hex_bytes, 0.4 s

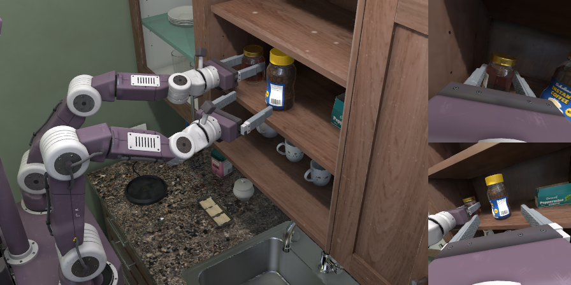R 71 678 1138, 68 0 73, 73 0 -68, 110. L 94 677 1380, 82 0 58, 58 1 -82, 68. Camera 1446, -2 57 82, 100 3 0

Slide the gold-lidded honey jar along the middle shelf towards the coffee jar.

7FE7FF80580080080000076D8477427E68018047B1
